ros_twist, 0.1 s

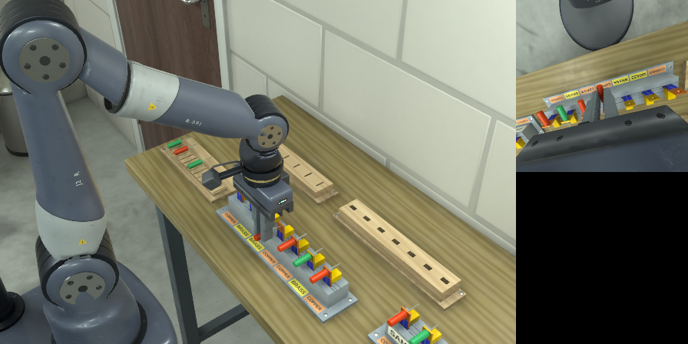R 355 -94 83, -2 1 -100, 8 100 1, 10. Base. Camera -112 -703 827, 47 62 -62, 77 -63 -4

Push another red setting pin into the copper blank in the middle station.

twist: {linear: {x: 0.043, y: -0.004, z: 0.000}, angular: {x: 0.00, y: 0.00, z: 0.00}}
gripper: {position: 0.000}
cmd_vel: {linear: {x: 0.000, y: 0.000}, angular: {z: 0.00}}
